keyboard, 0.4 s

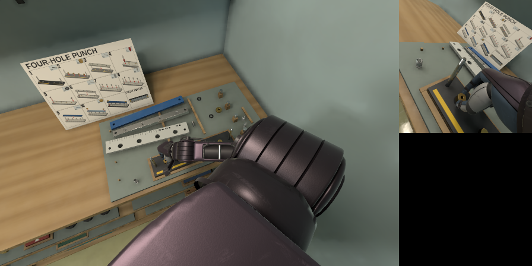R -136 667 259, -12 98 -12, -70 0 71, 8, tips 12 24 104, 13 51 106, 5 37 53, -9 35 47, -18 35 43. Base. Head -48 60. Camera 719, 0 87 50, 100 0 0

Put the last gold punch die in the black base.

> f6 x8
